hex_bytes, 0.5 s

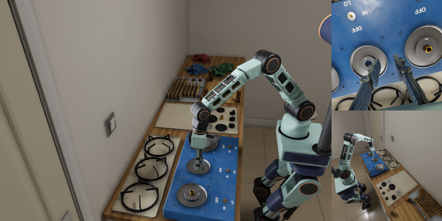R 113 884 974, -1 100 -4, -25 -4 -97, 35. Base. Camera 1886, -3 51 86, 100 5 0

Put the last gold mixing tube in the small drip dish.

8902247D38087EB800BF2800800800
